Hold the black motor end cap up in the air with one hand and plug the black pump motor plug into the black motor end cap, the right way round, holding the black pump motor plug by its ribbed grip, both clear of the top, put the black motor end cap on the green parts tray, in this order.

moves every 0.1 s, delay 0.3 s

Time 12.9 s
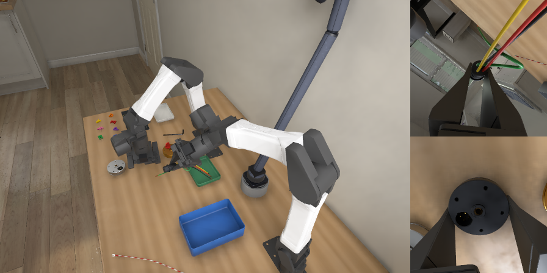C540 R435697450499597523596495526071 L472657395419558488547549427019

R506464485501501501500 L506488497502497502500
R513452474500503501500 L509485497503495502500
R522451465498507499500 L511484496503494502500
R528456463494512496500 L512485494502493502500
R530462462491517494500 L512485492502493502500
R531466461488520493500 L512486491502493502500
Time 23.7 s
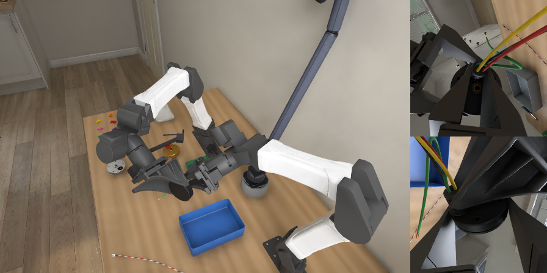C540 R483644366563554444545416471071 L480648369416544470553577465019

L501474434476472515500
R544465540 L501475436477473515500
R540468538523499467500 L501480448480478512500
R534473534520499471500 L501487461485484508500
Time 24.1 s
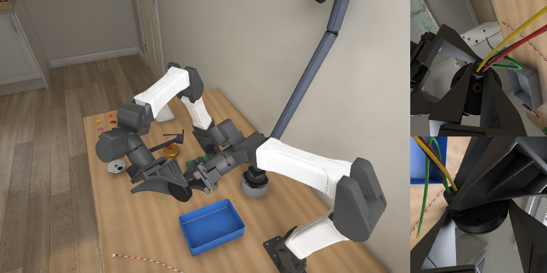C540 R483644365562553443546416471071 L479647368417545468554576464019

R527478527515499477500 L502492474489489505500
R518482518509499483500 L503495485492494503500
R510485508502499489500 L504499497496499500500
R502488498496499495500 L505503506499503498500
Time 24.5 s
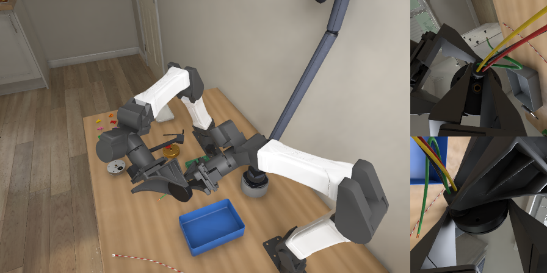C540 R483644365562554443546416471071 L479648368416545469554577465019

R497490492492500499500 L505505511501506497500
R494492488490499501500 L505506514502507496500
R497492490491499500500 L504506510501506496500
R500492494494499498500 L502504504500503497500
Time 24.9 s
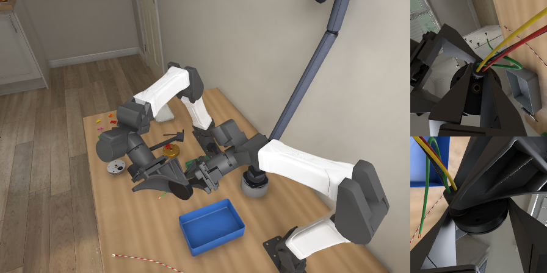C540 R483643366562554443545416470071 L480648371416546472553577466019

R504490499496498495500 L501502499498501499500
R508489502498498493500 L499501494496499500500
R509489503499498493500 L499501493
L500501494496499500500
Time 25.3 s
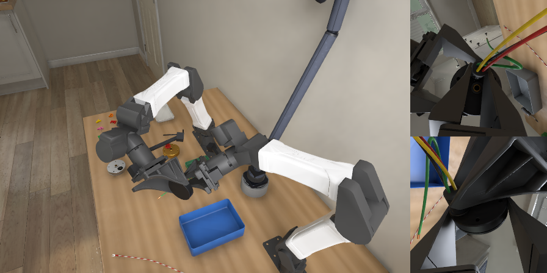C540 R482643365561553442545416471071 L481648371415546473553577465019

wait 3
R516485511505499487500 L499497484493494502500
R524482519510499482500 L498493473490490504500
R527480523513499479500 L497492468488487506500
R530478526516499476500 L497490462486485507500
R536473531520500472500 L496485451482480509500
R541469536523500467500 L495481438478476511500
R544466537524500465500 L496477429477471515500
R545464537524500464500 L497474423476468517500
R546462538 L497473426472469513500
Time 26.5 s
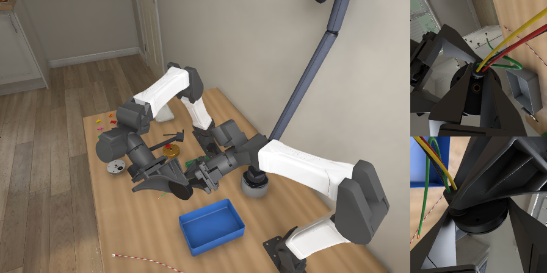C540 R483643366562554444545416470071 L480648370415545471553578465019

L498472429469470508500
L500472430472469511500
R547463542 L503473430476469516500
L503474431475470514500
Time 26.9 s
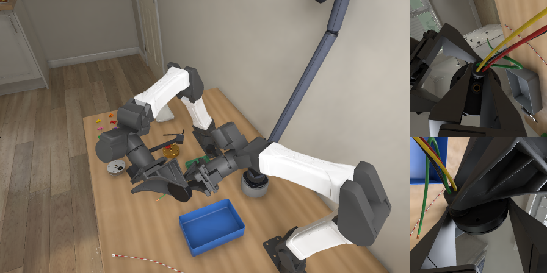C540 R483644365562553442546416472071 L479647368415543470551579466019

L501473433472471509500
L501472432471470509500
L502472430473470513500
L502473430474470516500
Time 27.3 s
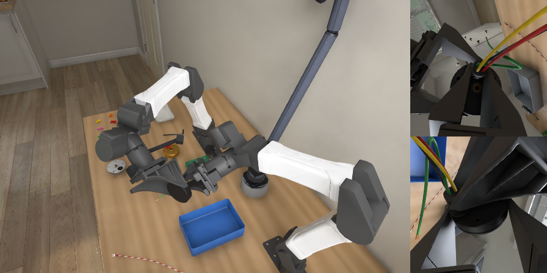C540 R483643364561554442546416472071 L479647367415543469552578465019

R546464543 L502474432475472516500
R543468541525499465500 L502479444479476512500
R538472538523499469500 L502485458483482509500
R530476531518499474500 L503490472487488506500
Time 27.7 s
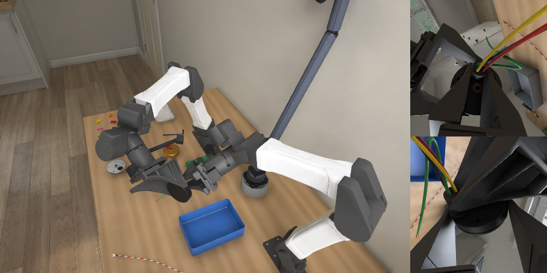C540 R483643364561553442547416472071 L479647367416544468554576465019

R522480523512498480500 L503495485491493503500
R513484513505499486500 L503499495495498501500
R505489503498499492500 L504503503498502498500
R500491496494499496500 L504505508500504497500
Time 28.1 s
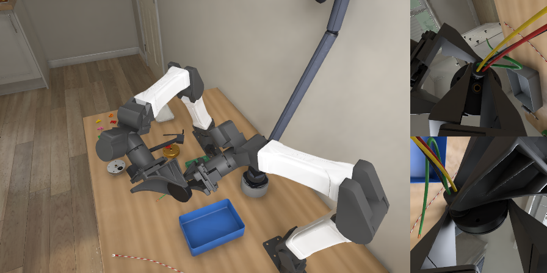C540 R483643365561554442546416471071 L479647368416544469553577466019

R497493492492499499500 L505506511501506496500
R496493490491498500500 L505507513502507496500
R496494490491498501500 L504507513502507496500
R498493492492498500500 L503506509502505497500
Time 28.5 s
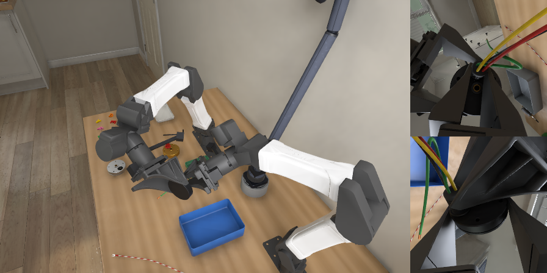C540 R482643365561553442545416470071 L480647370415545472553578466019

R502492495494498498500 L502504505500503498500
R505491499497499496500 L501502499499501499500
R509490502499499493500 L500500495497499500500
R509490503 L500500494497499500500
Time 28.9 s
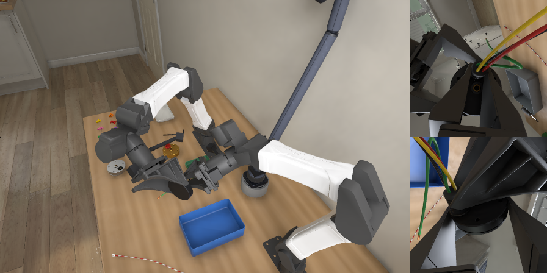C540 R482643365562553442545416471071 L481648371415546473553577465019

R508489503499499493500 L500500495497499500500
hold
R507488502 L500499496
hold
hold
